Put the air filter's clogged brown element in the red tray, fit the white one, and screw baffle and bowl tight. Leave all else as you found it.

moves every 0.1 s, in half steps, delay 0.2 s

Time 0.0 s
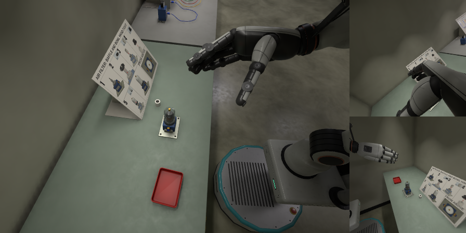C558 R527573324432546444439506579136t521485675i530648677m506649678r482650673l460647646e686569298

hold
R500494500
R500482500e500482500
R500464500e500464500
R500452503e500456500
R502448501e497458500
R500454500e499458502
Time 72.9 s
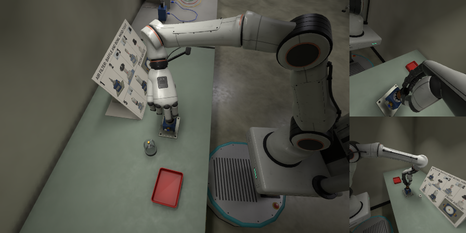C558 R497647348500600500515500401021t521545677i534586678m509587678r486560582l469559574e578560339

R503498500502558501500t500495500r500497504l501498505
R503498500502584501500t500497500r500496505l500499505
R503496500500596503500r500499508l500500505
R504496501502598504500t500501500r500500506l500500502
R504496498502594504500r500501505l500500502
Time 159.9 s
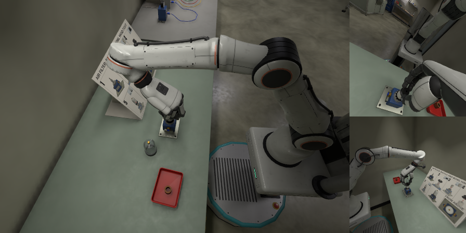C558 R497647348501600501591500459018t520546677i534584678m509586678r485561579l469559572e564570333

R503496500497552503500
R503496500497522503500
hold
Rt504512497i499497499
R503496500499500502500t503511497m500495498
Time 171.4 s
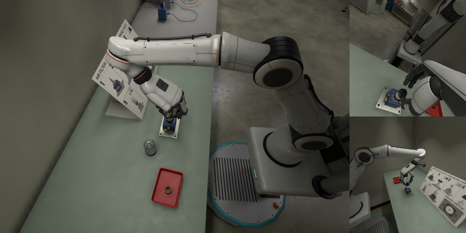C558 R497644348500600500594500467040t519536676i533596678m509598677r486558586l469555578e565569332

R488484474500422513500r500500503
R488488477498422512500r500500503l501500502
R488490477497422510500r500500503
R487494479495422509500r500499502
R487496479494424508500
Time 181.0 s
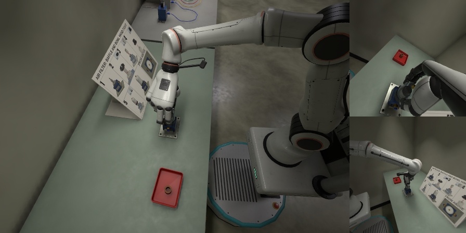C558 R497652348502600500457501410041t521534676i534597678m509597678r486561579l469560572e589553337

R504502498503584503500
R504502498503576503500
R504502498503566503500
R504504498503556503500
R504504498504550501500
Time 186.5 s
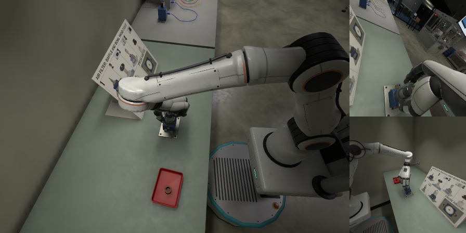C558 R497652348500600499576501566052t521530677i534603679m509603678r486558591l469556580e575559320

R503498500499394502500l500500503
R503498500499396502500
R503498500500402503500l500499502
R506498499500408503500
R504498498499410504500
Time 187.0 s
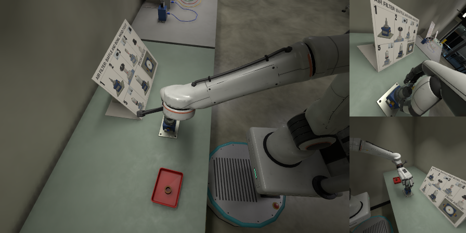C558 R497652348502600499477501597052t521530677i534603679m509603678r486557594l469556584e601547318

R503498500499420504500
R503496500497434503500
R503496500497448503500
R502498501497456503500
R502498501497462503500
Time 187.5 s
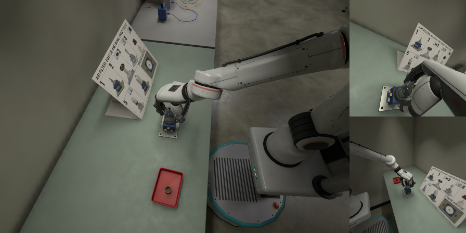C558 R497652348502600500420501560052t521530677i534603679m509603678r486557594l469555585e618544320

R500498500497466503500
R500498500497468503500
R502498501499468502500
R502498501499468502500
R500498500497468500500
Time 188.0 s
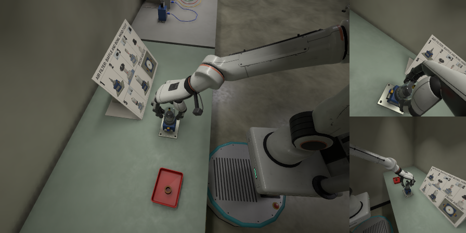C558 R497652348501600501403501524052t521530677i534603679m509603678r486557594l469555585e621544320

R500498500497466500500
R500500500496462502500
R500498500497458503500
R500498500499452502500
R500498500497446500500
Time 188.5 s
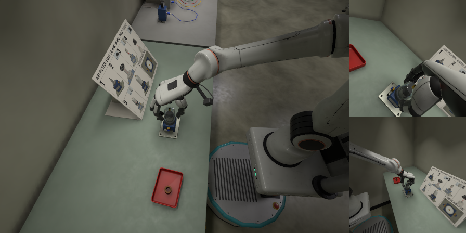C558 R497652348501600501400501495052t521530677i534603679m509603678r486557594l469555585e617544322

R500500500496438499500
R502500501497438500500
R502500501497462500500
hold
hold
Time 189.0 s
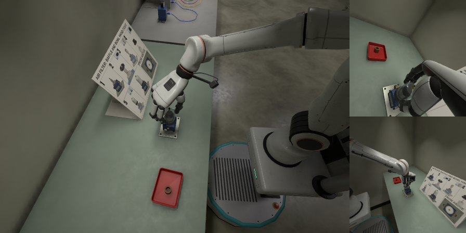C558 R497651348499600501419500442052t521530677i534603679m509603678r486557594l469555585e607546328

hold
R500498500498502499500t500504500i500495500m500496500
R500498500500504500500t500509500i500493500m500490500
R501498498500506500500t500511500i500493500m500489500
R503498497500508500500t500499500m500494500
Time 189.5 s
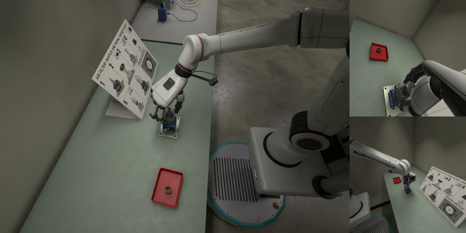C558 R497651348500600500419500441050t521530677i534602679m509602678r486557594l469555585e605546329

R503500500500516500500t501504499i500496499m500498499r500500499l501500499
R503500500500528500500t502509497i499495498m500497497r500500496l501501497
R503500500500544500500t502514497i499494498m500496497l501501496
R503500500502558501500m500495498r500500496l501501496
R503498500502558501500r500500496l501501496
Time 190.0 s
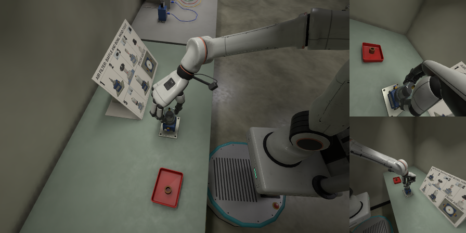C558 R497652348501600500412500453042t521533677i534596678m509596678r486557593l470556584e608546327

R503498500503552500500r500500496
R503498500503544500500t503512498r500501496l500501497
R503500500503540500500r500501496l500501497
R503500500503536500500
R503500500503532500500r499501496l500501497
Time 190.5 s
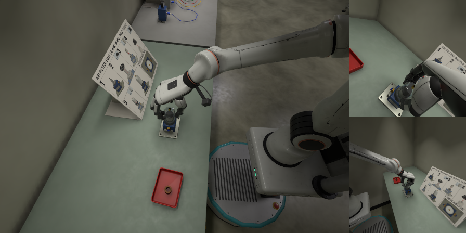C558 R497652348501600499400501500041t520534676i534596678m509597678r486558586l470557578e618544321

R503500500503532500500
R503500500503532500500
R503500500503532500500t502511498r500502498l500501498
R503500500501534498500
R503500500501540498500
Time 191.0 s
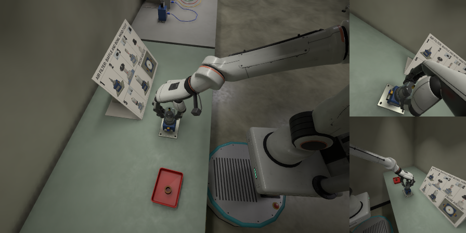C558 R497651348500600500406500534041t521534676i534597678m509597678r486559581l469559574e621544320

R502500501501546498500
R502500501503554500500
R502500501503564500500
R502498501503574500500
R502498501503584497500
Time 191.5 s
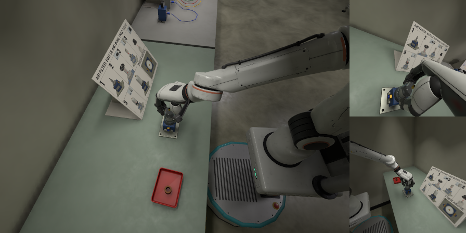C558 R497652348499600499430500571041t522534676i534597678m509597678r486560580l469560572e618544319

R499498502503594497500
R499498502503600497500
R500498500503602497500
R500498503500606497500
R500498503500606497500
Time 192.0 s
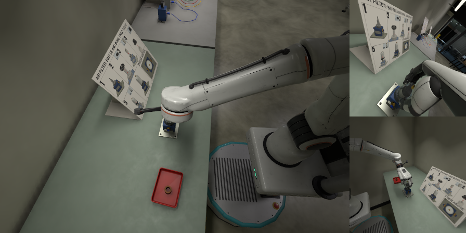C558 R497652348499600500507500600041t522533677i534596678m509596678r486560580l469560572e599547318

R499498502500606497500
R499498502500608497500
R500498503500608497500
R500498503498608499500
R500498503497610500500
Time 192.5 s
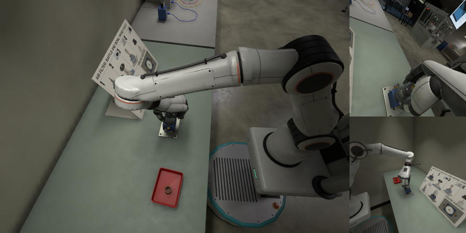C558 R497652348500600501588500547041t521534676i534596678m509597678r486560580l469560572e572561321

R500498503497606500500
R502498501498600499500
R502496501500592500500
R503496503499584502500
R503496503497580503500
